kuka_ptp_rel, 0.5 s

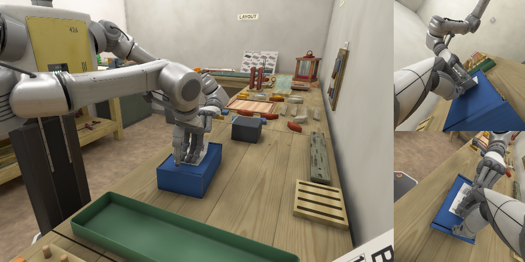R joints 64 38 -61 95 87 -76 -26, 622 -72 90, -7 -25 -96, -2 97 -25, 30, tips 15 27 134, 25 74 135, 6 73 134, -11 75 131. L joints 40 43 -42 99 113 -40 -60, 625 34 100, 12 -61 -79, -7 78 -62, 0, tips 18 -44 134, 18 -59 135, 7 -49 68, -12 -47 60. Torso joints 743. Base. Camera 903 -572 407, -39 84 -37, 90 43 0

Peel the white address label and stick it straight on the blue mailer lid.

R: PTP_REL {A1 0.02, A2 -0.05, A3 -0.01, A4 -0.09, A5 0.01, A6 -0.01, A7 -0.03}
R: GRIP(36.7)
R: SET_index({index_x -0.6, index_y 0.9, index_z 0.3})
R: SET_middle({middle_x -0.1, middle_y 3.4, middle_z 0.5})
R: SET_ring({ring_x -1.0, ring_y 1.1, ring_z 0.8})
L: PTP_REL {A1 0.46, A2 0.43, A3 0.13, A4 0.63, A5 -0.15, A6 0.04, A7 1.06}
L: GRIP(14.4)
L: SET_thumb({thumb_x -3.0, thumb_y 18.7, thumb_z -0.4})
L: SET_index({index_x -1.6, index_y -13.1, index_z 0.0})
L: SET_middle({middle_x 0.1, middle_y 0.0, middle_z 3.9})
L: SET_ring({ring_x -0.5, ring_y 0.5, ring_z 5.7})
